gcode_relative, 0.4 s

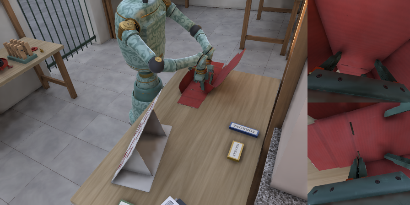R 533 -143 39, 13 0 -99, 0 100 0, 3. L 493 -48 18, 0 -51 -86, 100 0 0, 100. Base. Camera 925 -1324 978, -43 64 -64, 87 48 -10

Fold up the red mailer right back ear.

T1 G91 G1 X0.0 Y-0.2 Z-0.4 A0.1 B0.2 C-0.1 S17.9
T2 G91 G1 X0.0 Y0.0 Z0.0 A0.0 B0.0 C0.0 S100.0
